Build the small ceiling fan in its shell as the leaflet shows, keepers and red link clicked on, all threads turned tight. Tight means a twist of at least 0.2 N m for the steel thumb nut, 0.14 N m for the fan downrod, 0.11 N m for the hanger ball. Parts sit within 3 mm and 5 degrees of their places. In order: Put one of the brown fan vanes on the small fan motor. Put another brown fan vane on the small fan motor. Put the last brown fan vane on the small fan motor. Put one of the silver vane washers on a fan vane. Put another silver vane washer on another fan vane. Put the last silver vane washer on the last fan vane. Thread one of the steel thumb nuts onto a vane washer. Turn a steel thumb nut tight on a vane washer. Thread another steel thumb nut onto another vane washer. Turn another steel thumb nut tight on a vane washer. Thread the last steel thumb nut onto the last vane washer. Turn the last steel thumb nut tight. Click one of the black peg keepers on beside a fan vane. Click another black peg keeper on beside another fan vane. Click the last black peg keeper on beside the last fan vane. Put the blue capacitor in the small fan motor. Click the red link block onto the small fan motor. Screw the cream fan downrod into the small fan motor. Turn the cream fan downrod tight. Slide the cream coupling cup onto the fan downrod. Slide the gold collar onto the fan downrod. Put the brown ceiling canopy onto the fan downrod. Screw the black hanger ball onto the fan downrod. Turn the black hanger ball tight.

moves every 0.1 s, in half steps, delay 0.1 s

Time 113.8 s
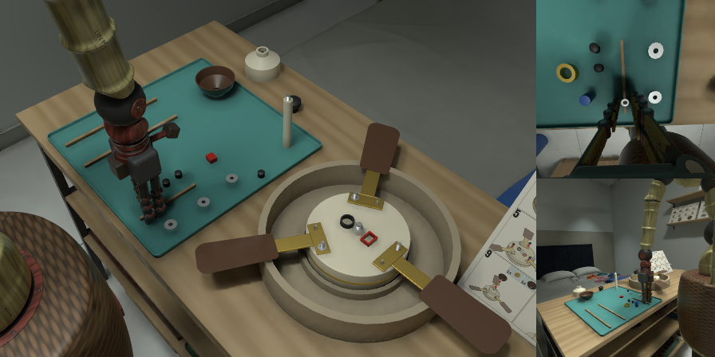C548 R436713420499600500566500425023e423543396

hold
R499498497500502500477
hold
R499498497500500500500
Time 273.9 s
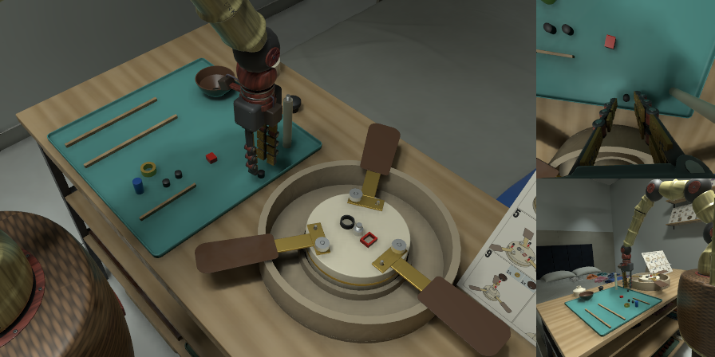C548 R492707447500600500560500580035e448553400

R499498497500500500500
R499498497
hold
hold
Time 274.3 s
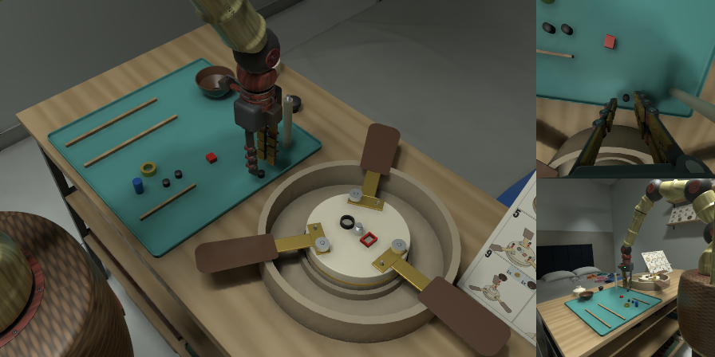C548 R492707447500600500561500580034e449553401

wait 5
R502498496
hold
hold
R499496497
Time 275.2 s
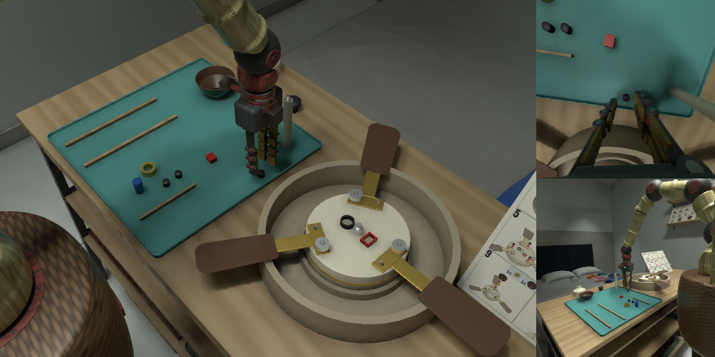C548 R492707447500600500561500580034e449553400

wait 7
R501512498500500500493
R500526500
R500532500
R500522500
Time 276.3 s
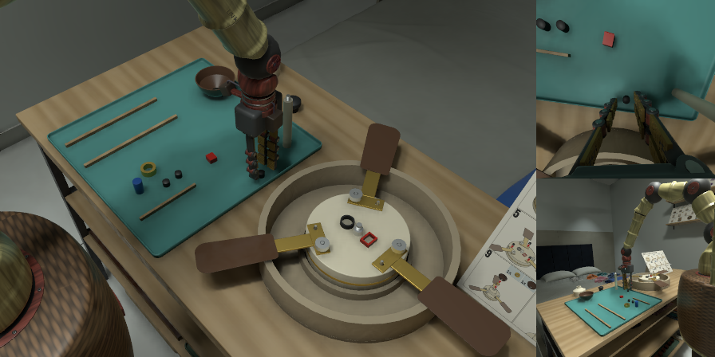C548 R492711447500600499561501580034e450555402

R499510497
hold
hold
hold
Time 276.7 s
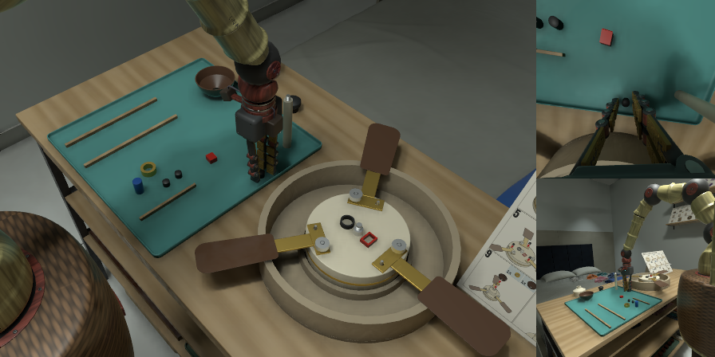C548 R492714447500600500561500580028e451557403

R501498498
hold
hold
hold
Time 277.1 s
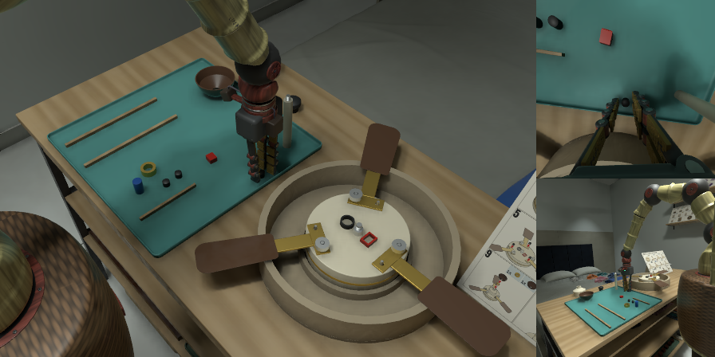C548 R492714447500600500561500580028e451557403

R499496497500500500473
hold
hold
hold
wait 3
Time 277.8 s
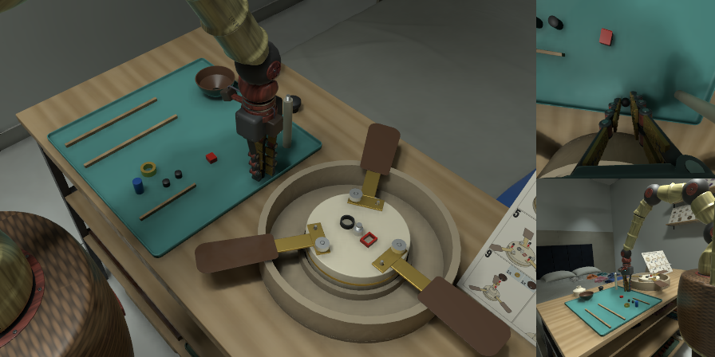C548 R492714447500600500561500580015e451557403

hold
hold
hold
hold
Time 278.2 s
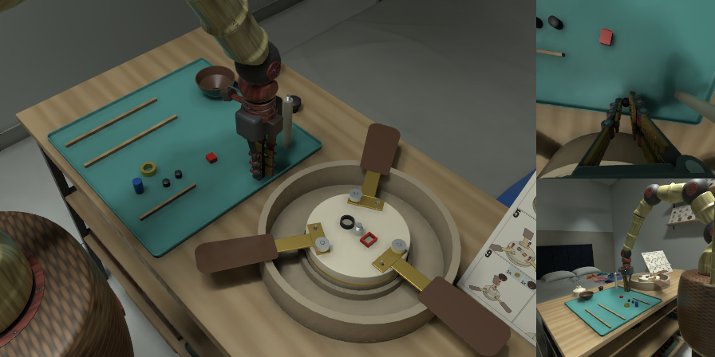C548 R492714447500600500561500580014e451557403

hold
R500474496
R503450493
R517420477502502501500
R534412454500504500500
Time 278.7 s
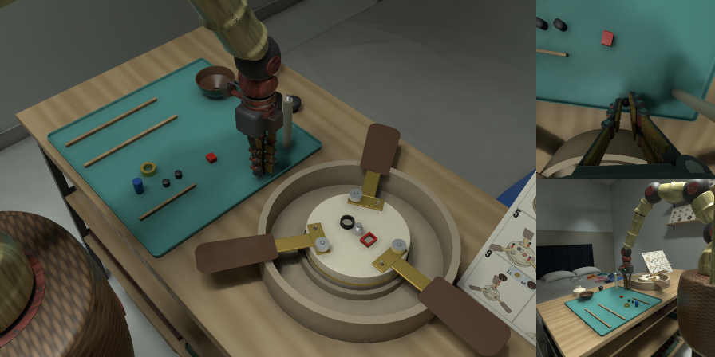C548 R492709447500600500561500580014e449554401

R556426428500504500500
R571450409499506502500
R577466399499506502500
R580470398498506499500
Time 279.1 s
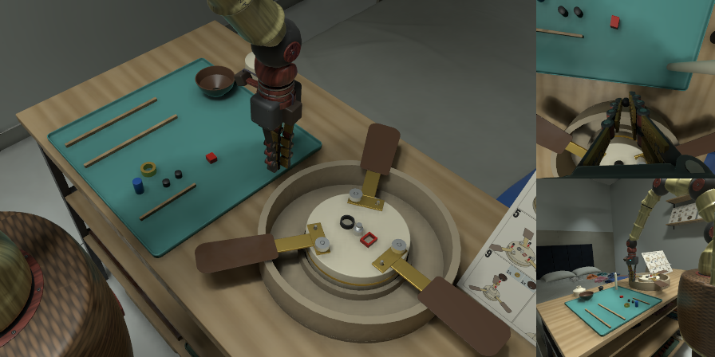C548 R502695434500600501563499578014e450545389

R577472399498506499500
R577470399498508499500
R578468397498508499500
R580470398499506497500
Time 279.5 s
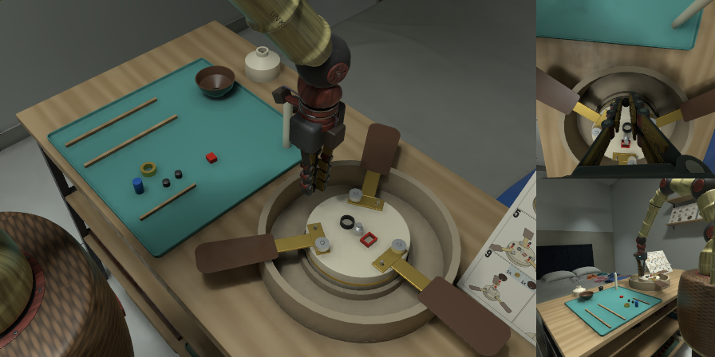C548 R518689413499600501567500574014e456542377

R577470399498506499500
R577474400498506499500
R574484406498506499500
R564504414496506498500
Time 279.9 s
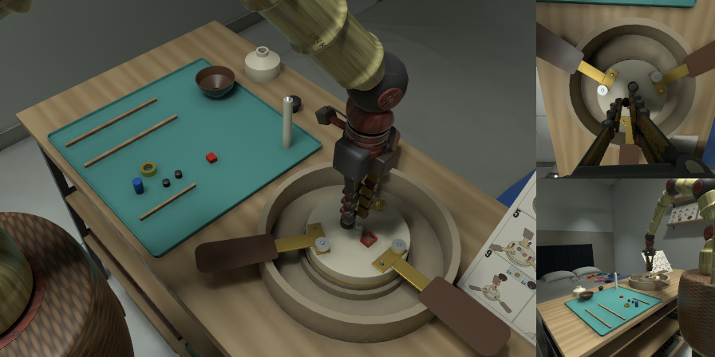C548 R535684393499600501570500571014e462542366

R545530441
R525548467499502497500
R508550486
R502534496
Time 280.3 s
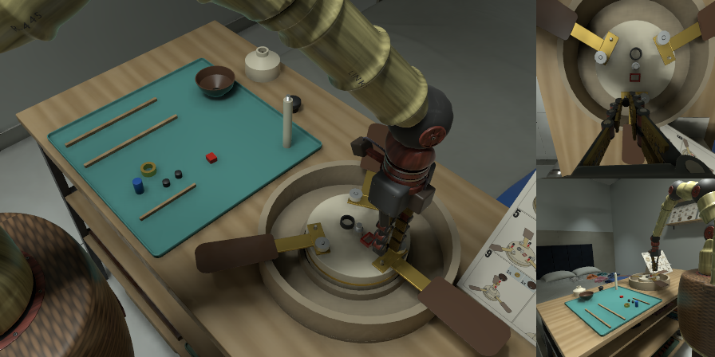C548 R545689379499600500572500569014e470547361

R496516500
hold
R496498500
hold
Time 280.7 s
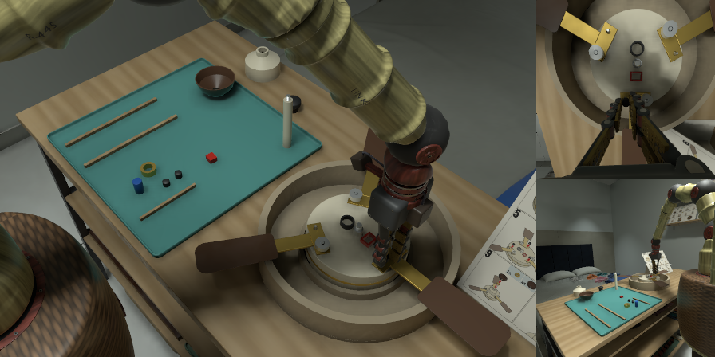C548 R545694379500600500572500569014e472550361

hold
hold
R497496503
hold
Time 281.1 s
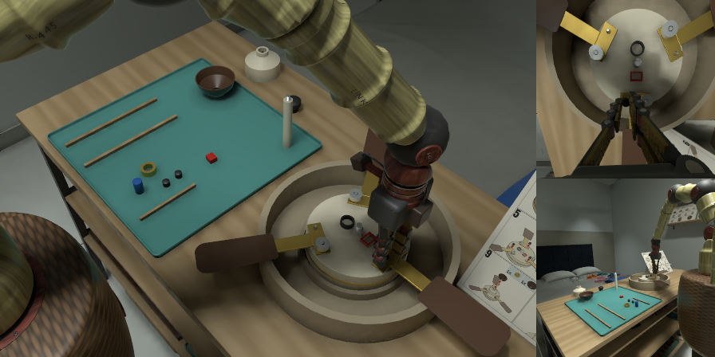C548 R545694379500600500572500569014e472550361

R495496502
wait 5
R497496501
hold
hold
R498498499
